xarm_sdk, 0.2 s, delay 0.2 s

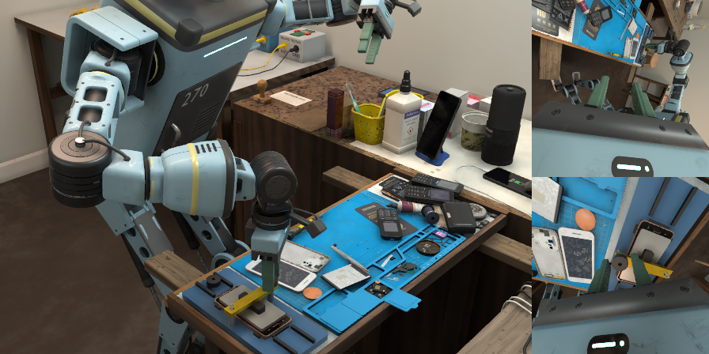R 480 -338 828, -1 0 -100, 30 -96 0, 36. L 412 225 1089, 9 -72 -69, -14 -70 70, 41. Base. Camera 945 -1145 1535, -45 76 -47, 86 51 0
right.set_servo_cartesian([479.8, -338.2, 827.7, 180.0, 0.5, 17.2])
right.set_gripper_position(281)
left.set_servo_cartesian([412.1, 225.1, 1088.6, 134.5, -9.3, -1.8])
left.set_gripper_position(313)
base.move(0.0, 0.0, 0.0)

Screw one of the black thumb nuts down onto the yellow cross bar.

right.set_servo_cartesian([479.7, -338.2, 827.7, 180.2, 0.1, 66.2])
left.set_servo_cartesian([412.0, 225.0, 1088.7, 134.5, -9.3, -1.8])
